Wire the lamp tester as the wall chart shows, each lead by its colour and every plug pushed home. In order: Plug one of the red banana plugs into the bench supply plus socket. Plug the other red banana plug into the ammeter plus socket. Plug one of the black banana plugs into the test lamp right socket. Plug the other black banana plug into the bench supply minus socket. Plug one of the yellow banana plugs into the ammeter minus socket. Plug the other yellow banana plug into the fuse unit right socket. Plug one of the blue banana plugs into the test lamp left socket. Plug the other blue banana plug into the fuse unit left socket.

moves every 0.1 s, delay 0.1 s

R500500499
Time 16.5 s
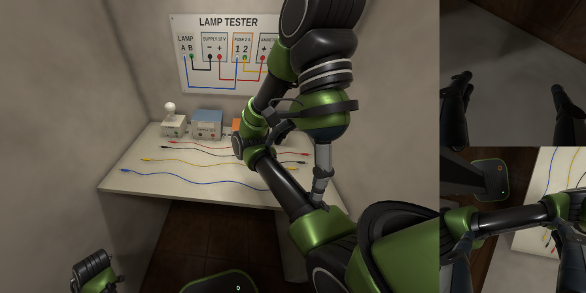C543 R532554298500600500479500598126t500425646i512574647m488574647e521580342 L377697267459588525514533407126t500575645i512426647m488426647e458655209

R500499499 L500499499
R500496499e500497500 L500496499e500497500
R501492499e501493500 L500492499e500493500
R501488499e501489500 L501488500e500488500
R501485499e500486500 L501485500e500485500
R500482499e500482500 L501481499e500481500
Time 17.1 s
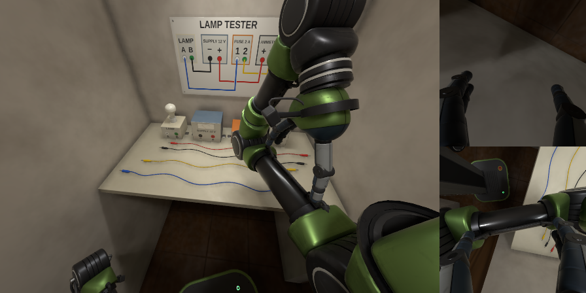C543 R532554298500600500479500598126t500425646i512574647m488574647e521579342 L377696267459588525514533407126t500575645i512426647m488426647e458655209

R500478499e500479500 L500477499e500478500
R500474498e500474500 L500473499e500476501
R501470498e500471501 L500470500e499475501
R501469498e500470501 L500470500e499475501
R501471499e500472500 L500471500e499475501
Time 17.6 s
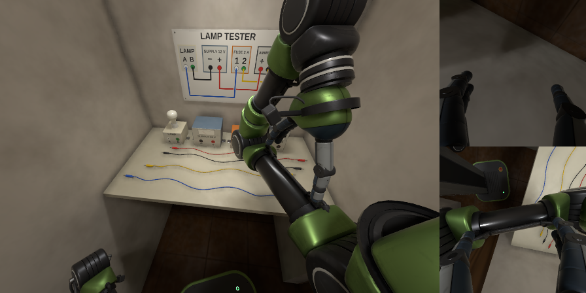C543 R532553298500600500479500598126t500425646i512574647m488574647e521578342 L377695267459588525514533407126t500575645i512426647m488426647e458655209

R500474499e500475500 L500474499e500475500
R500474499e500475500 L500474499e500475500
R500474499e500475500 L500474499e500475500
R501475499e500476500 L500475499e500475500
R501475499e500476500 L500475499e500475500
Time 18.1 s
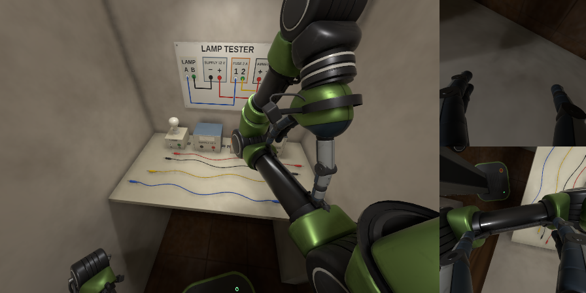C543 R532552298500600500479500598126t500425646i512574647m488574647e521578342 L377695267459588525514533407126t500575645i512426647m488426647e458655209

R501474499e500475500 L500474500e499475500
R500474499e500475500 L501474500e499475500
R500475499e500476500 L501475500e500475500
R500475499e500476500 L500474499e500475500
R501475498e500475500 L500474499e500475500
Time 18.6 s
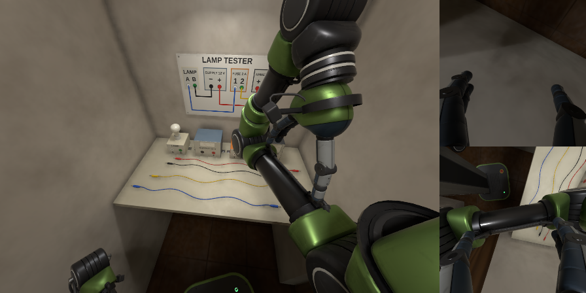C543 R532552298500600500479500598126t500425646i512574647m488574647e521578342 L377695267459588525514533407126t500575645i512426647m488426647e458655209

R501475498e500475500 L500475499e500475500
R501475498e500476500 L500476499e500475500
R500473499e500475500 L500474499e500475500
R500474499e500475500 L500473499e499475500
R500474499e500475500 L501474499e499475500
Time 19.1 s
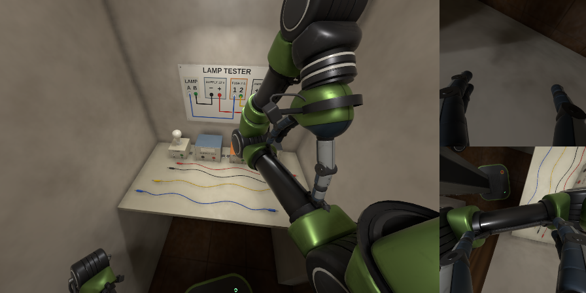C543 R532552298500600500479500598126t500425646i512574647m488574647e521578342 L377695267459588525514533407126t500575645i512426647m488426647e458655209

R501475499e500476500 L501475499e499475500
R501475499e500476500 L501475499e500475500
R501476499e500477500 L500475500e499475500
R500474498e500475500 L500474500e499475501
R500474498e500475500 L500475500e499475500
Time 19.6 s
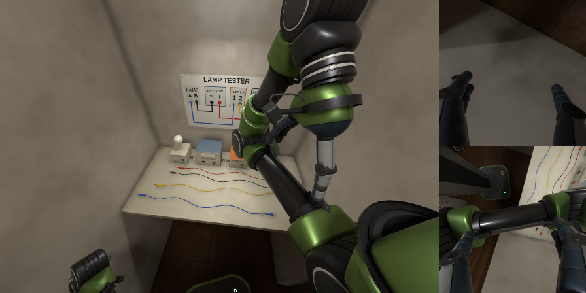C543 R532553298500600500479500598126t500425646i512574647m488574647e521578342 L377695267459588525514533407126t500575645i512426647m488426647e458655209

R500475498e500476500 L500475499e500475500
R501475499e500476500 L500475499e500475500
R501474499e501475500 L500473499e500475500
R501475499e501476500 L501474499e500475500
R501475499e500476500 L500475499e500475500
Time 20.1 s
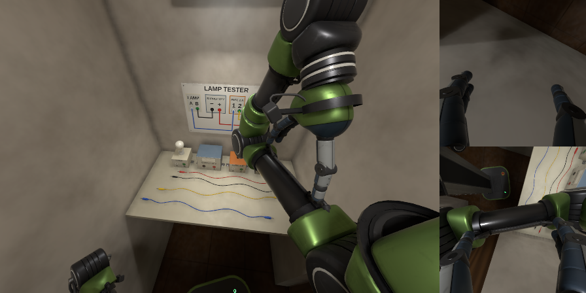C543 R532553298500600500479500598126t500425646i512574647m488574647e521579342 L377695267459588525514533407126t500575645i512426647m488426647e458656209

R500475499e500476500 L500476499e500475500
R500473498e500474500 L500474499e499475500
R500474498e500475500 L501474499e499475500
R501475498e500476500 L501474499e499475500
R501476499e500477500 L500475499e500475500
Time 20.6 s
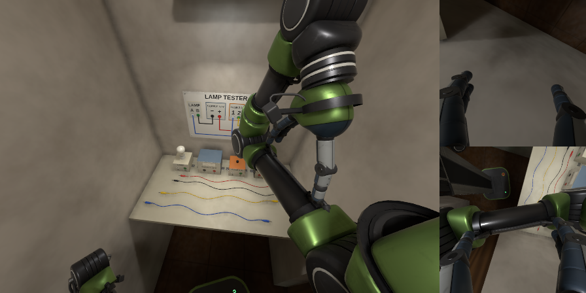C543 R532552298500600500479500598126t500425646i512574647m488574647e521578342 L377695267459588525514533407126t500575645i512426647m488426647e458655209

R501475499e500476500 L500474499e499475500
R501474499e500475500 L500474499e499475500
R500474498e500475500 L500474499e499475500
R500475498e500476500 L500476499e500475500
R500478498e500479499 L500478499e500475500
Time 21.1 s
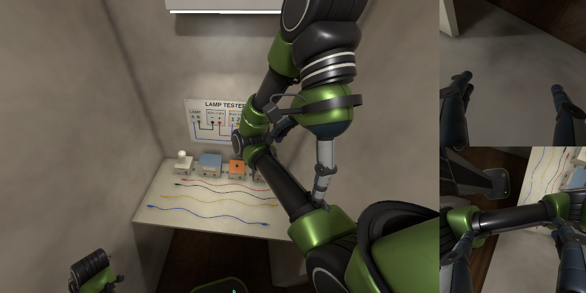C543 R532553298500600500479500598126t500425646i512574647m488574647e521579342 L377695267459588525514533407126t500575645i512426647m488426647e458656209

R501481499e501483499 L501481499e500475499
R501485499e501487499 L501485499e500480499
R501489499 L501489499e500487500
L501493499e499494500
hold
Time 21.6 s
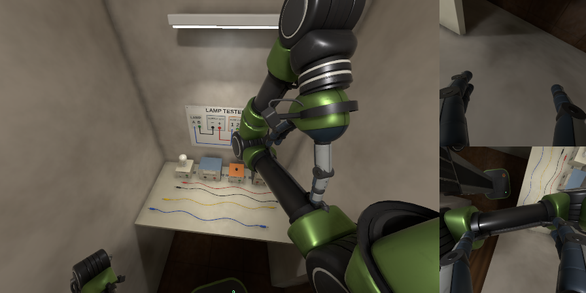C543 R532554298500600500479500598126t500425646i512574647m488574647e521580341 L377697267459588525514533407126t500575645i512426647m488426647e458655209

R500498498
hold
L500499499
hold
R501499499
R501497499 L500497499
R501491499e501492500 L500491499e499491500
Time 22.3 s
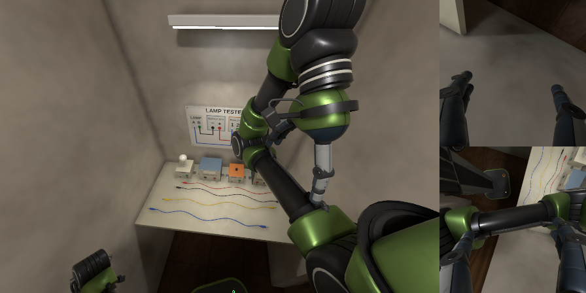C543 R532554298500600500479500598126t500425646i512574647m488574647e521579341 L377697267459588525514533407126t500575645i512426647m488426647e458655209

R501482499e500483500 L500482499e499482500
R501475498e500477500 L500475499e499475500
R501475498e500476500 L501474499e499474500
R500480498e500481500 L501479499e499479500
R500488498 L501488499e499487500
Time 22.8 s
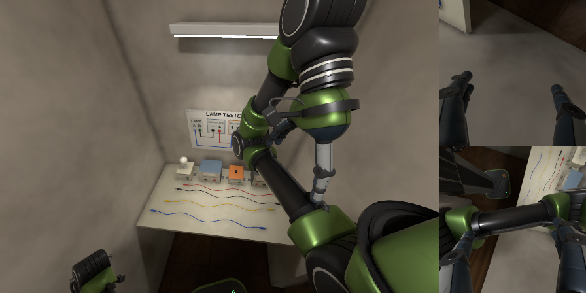C543 R532554298500600500479500598126t500425646i512574647m488574647e521580341 L377696267459588525514533407126t500575645i512426647m488426647e458655209

hold
hold
hold
R501499499
hold
